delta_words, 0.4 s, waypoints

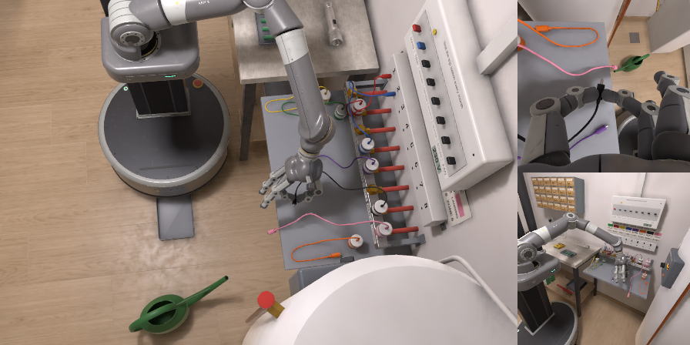R 200 1497 411, -14 85 -51, -99 -14 3, 4, tips 0 -21 162, 30 94 177, 0 7 161, -30 94 177. Base. Camera 1597, 6 95 31, 100 -6 0

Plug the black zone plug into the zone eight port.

R left 8 down 60 near 2 cw 16 tipright 6 close 4t500513492i500499501m500488493r500500500 B500500500
